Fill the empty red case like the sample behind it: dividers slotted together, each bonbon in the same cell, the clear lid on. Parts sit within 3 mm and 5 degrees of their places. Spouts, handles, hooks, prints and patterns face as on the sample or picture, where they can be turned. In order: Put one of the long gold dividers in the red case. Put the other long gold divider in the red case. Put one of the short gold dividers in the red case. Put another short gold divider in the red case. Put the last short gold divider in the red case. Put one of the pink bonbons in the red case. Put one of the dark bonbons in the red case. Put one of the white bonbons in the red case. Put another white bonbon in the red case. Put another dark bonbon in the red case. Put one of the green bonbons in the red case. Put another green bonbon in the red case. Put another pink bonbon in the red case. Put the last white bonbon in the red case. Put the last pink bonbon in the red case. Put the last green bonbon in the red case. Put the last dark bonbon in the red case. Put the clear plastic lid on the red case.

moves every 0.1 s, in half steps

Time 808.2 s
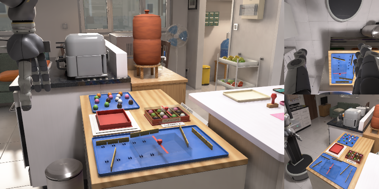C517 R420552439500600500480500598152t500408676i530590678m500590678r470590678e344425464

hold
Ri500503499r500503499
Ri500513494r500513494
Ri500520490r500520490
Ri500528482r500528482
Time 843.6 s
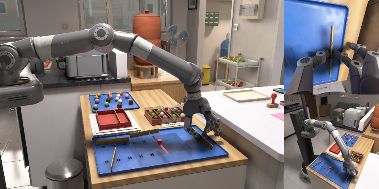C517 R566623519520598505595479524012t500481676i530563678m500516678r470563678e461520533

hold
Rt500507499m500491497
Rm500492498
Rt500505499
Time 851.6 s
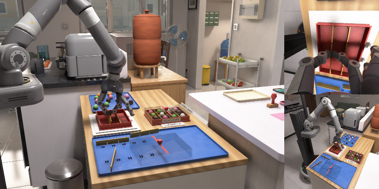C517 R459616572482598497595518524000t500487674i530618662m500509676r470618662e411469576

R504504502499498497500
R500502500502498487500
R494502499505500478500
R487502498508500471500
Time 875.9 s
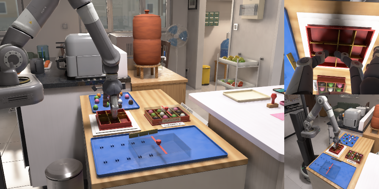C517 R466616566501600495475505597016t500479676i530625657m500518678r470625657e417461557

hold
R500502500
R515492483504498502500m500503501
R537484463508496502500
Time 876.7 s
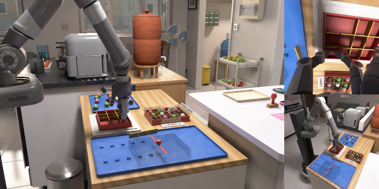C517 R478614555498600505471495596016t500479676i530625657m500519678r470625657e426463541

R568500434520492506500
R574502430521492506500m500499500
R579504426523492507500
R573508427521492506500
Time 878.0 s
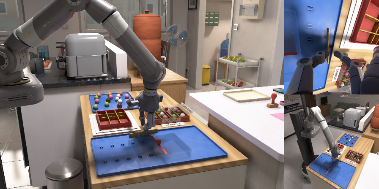C517 R504616530487595530464468587013t500480676i530625657m500516678r470625657e444480512

R496514498t500501500
R492532494
R495536493500498500500i500499501r500499501
R497528496
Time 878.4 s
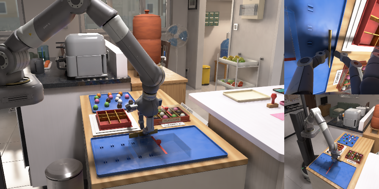C517 R503621529487595530463467587012t500481676i530624657m500516678r470624657e446483511

R498518499
hold
hold
Rm500496500
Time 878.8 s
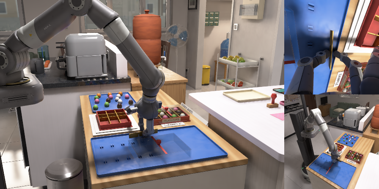C517 R503623529487595530463468587010t500483675i530624657m500516678r470624657e446484511

Rt500509499m500489496
Rt500510499m500489496
Rt500510499m500491496
Rm500491496
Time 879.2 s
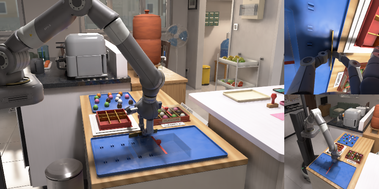C517 R503623529487595530463468587000t500488676i530625657m500510676r470625657e447484511

Rm500489495
hold
hold
hold
R498470504498502499500
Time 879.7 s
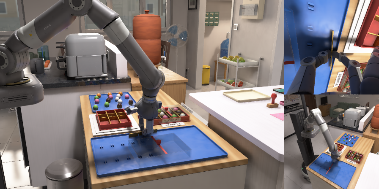C517 R503623529487595530463468587000t500488676i530625657m500510676r470625657e446484511

R493440505496502498500e471454521
R472426519492504498500e454436537
R452432541489506499500e443428550
R436450555485508499500
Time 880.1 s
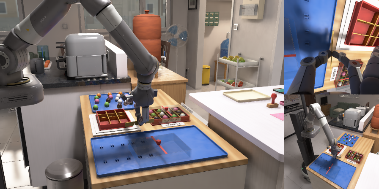C517 R498609533490596525465473590000t500488676i530625657m500510676r470625657e437471518

R426470561485508499500
R421488563487508500500
R422496564487506500500
R422506564485506499500
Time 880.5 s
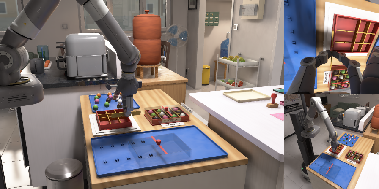C517 R481605547492599515471483594000t500488676i530625657m500510676r470625657e425460530

R425516563485506499500
R438532551488506501500
R457542536493504501500
R477528518496502500500
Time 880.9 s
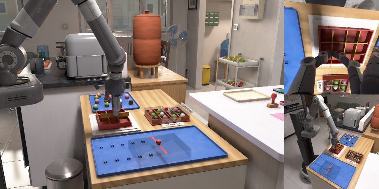C517 R468612558494600506475492597000t500488676i530625657m500510676r470625657e421459541

R493508505
hold
hold
hold
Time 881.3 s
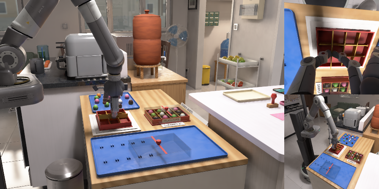C517 R466613558494600505475493597000t500488676i530625657m500510676r470625657e421459542

hold
R500504500492500498500
R501510503486500497500
R500512504488498496500
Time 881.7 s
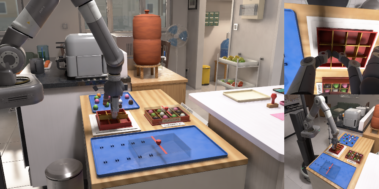C517 R467614558495600500475498597000t500488676i530625657m500510676r470625657e421460547

R500510500
R504506497500500500500
R509504500
R505504503501500498500
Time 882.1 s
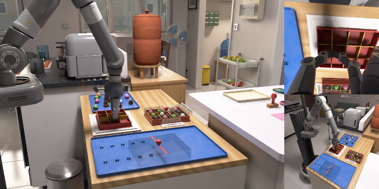C517 R468616558495600499475500597000t500488676i530625657m500510676r470625657e422461548

R499506502500500496500
R498510499501500494500
R498514499503500495500
R498516499506500496500
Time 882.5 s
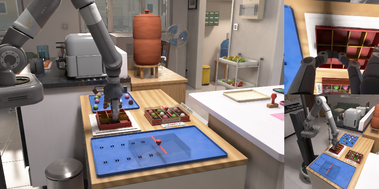C517 R467617559499600500475500597000t500488676i530625657m500510676r470625657e422462548

R501518498511500501500
R500518496514500503500
R502518496514500503500
R501510498
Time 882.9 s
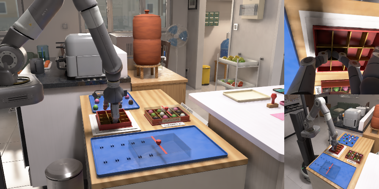C517 R467621558498600508475491596000t500488676i530625657m500509676r470625657e427463540

hold
Rm500490496
hold
Rm500489495
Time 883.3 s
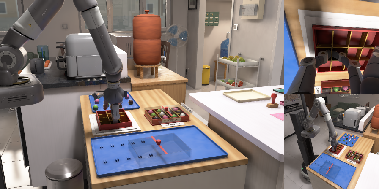C517 R467621558498600509475491596000t500488676i530625657m500510676r470625657e428463539

hold
hold
hold
hold
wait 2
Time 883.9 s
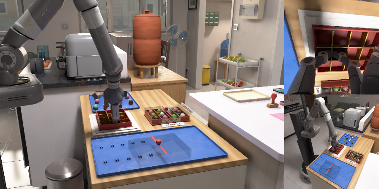C517 R467621558498600509475491596000t500488676i530625657m500509676r470625657e428463539

hold
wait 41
Rm500494498
Rt500502499m500497499
Rt500499500m500499500
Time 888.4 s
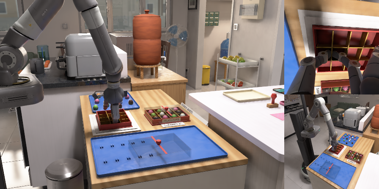C517 R467621558498600509475491596000t500488676i530625657m500510676r470625657e428463539

R500502500t500498500m500501500
Rt500496500m500502499
Rt500495500m500504499
Rt500487500m500510500
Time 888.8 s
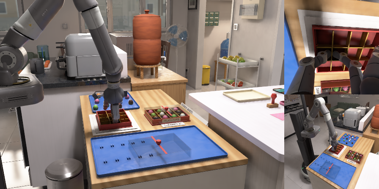C517 R467621558498600509475490596004t500486675i530625657m500513675r470625657e428464539

Rt500477500m500519502
Rt500476500m500514502
Rt500478500
Rt500483500m500503501
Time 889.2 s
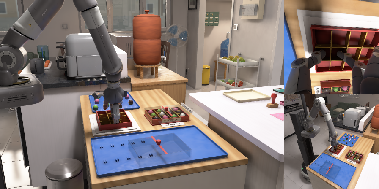C517 R467621559498600509475491596035t500469675i530625657m500527677r470625657e427463539

R502502496
Rm500505502
R500498496t500491501
R500496496t500493502m500508502
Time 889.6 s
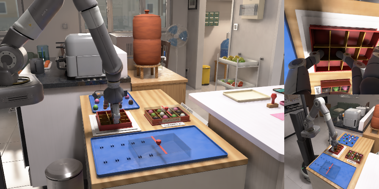C517 R467621559498600509475490596039t500463674i530625657m500525677r470625657e427463539

R502492496m500509502
R501486498t500496502
R496476512t500499502m500508501
R485464533t500501501
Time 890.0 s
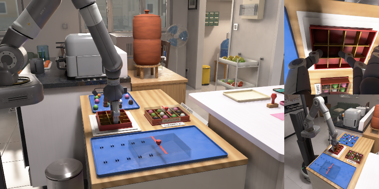C517 R467618559498600510475490596050t500459676i530625657m500532679r470625657e425461539

R475468561500496500500t500507500m500500499
R465482586497494501500t500508499m500496499e466490554
R461492599496492500500e465498568
R459496602496490498500m500497500e469502565
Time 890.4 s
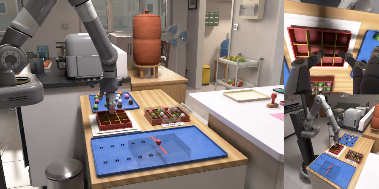C517 R459613579498600507470492595041t500466676i530625657m500531678r470625657e417458549

R458498600496490498500e471504561
R460500601498490499500e472508560
R460500601498492499500t500501500e471510557
R460498601496492498500
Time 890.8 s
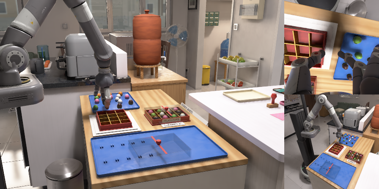C517 R450612601498600505464495593039t500467676i530625657m500530678r470625657e410460563

R458500600496490498500
R460502601498490499500
R460502601498492499500
R460502601498492499500
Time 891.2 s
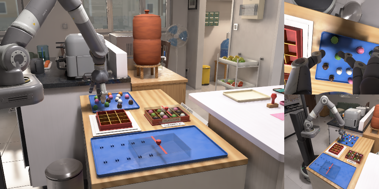C517 R442613620499600502458498591039t500468676i530625657m500530678r470625657e404464575

R460502601498490499500
R460504601498490499500
R462510593498492499500
R468516580498494499500e474536550
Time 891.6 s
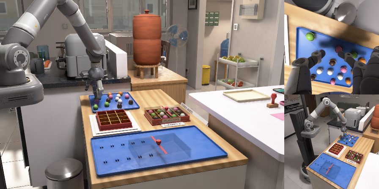C517 R433614642500600500452500588039t500468676i530625657m500530678r470625657e398471587

R479514554e482526536
R491506522
hold
hold
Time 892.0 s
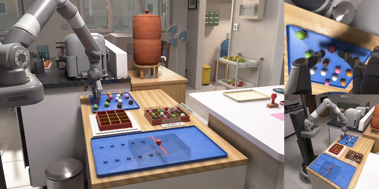C517 R431616649500600499451501587039t500468676i530625657m500530678r470625657e396474592

R500504500
R500524500
R500544500
R500542500
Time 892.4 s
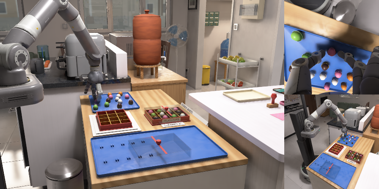C517 R430621649500600499451501587039t500468676i530625657m500530678r470625657e397477594

R500528500501498498500
R500512500
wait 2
R501500498
R501498498
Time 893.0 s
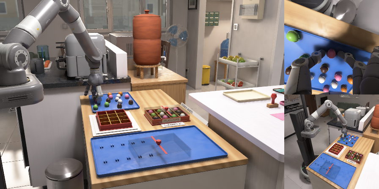C517 R431624649500600500450500587039t500468676i530625657m500530678r470625657e398479595

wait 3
Rt500504501m500498501
Rt500505500m500494499
Rt500506500
Rt500507499m500494498
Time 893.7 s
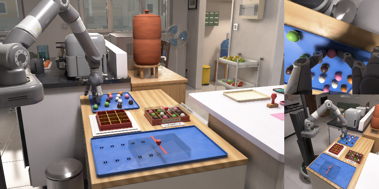C517 R431624649501600500450501587030t500472676i530625657m500526678r470625657e398479595

Rt500506499m500494498
Rt500506499
hold
hold
hold
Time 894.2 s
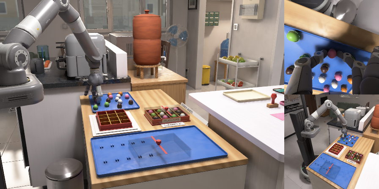C517 R431624649501600500450501587027t500475676i530625657m500525677r470625657e398479595

R505472489
R513446475500498500500
R527444447500492500500
R540458422498488499500
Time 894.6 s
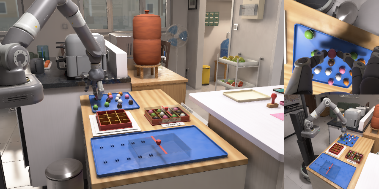C517 R435615641501600500447501585027t500475676i530625657m500525677r470625657e398472588

R551472409498486499500
R550480407497484501500
R551488405496484500500
R551492405496484498500e520480456
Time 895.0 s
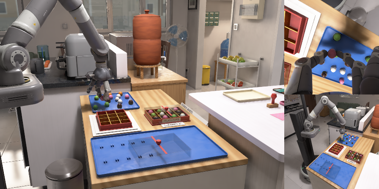C517 R446611620502600498437502578027t500475676i530625657m500525677r470625657e404465576

R550496407498484499500e519482458
R551496405498484499500e523486455
R553498406496484498500e525488455
R551500405496486498500
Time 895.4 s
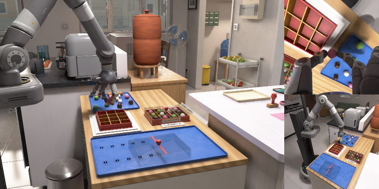C517 R456610602503600498429504570027t500475676i530625657m500525677r470625657e409461566

R551500405497486496500
R551500405499484497500
R549500404498484499500
R551502405496484498500
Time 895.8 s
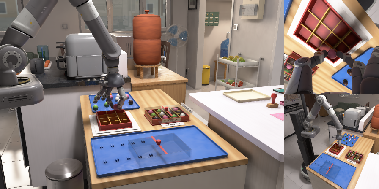C517 R469610578505600497420505560027t500475676i530625657m500525677r470625657e416460554

R550502407496484498500
R550502407499486497500
R546504414499490497500
R537506427498494499500e522506471
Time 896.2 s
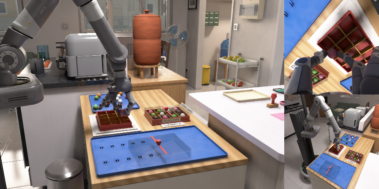C517 R479611559506600497415507551027t500475676i530625657m500525677r470625657e422460543

R522506462498496499500e511506488
R507502490e503502499
hold
hold
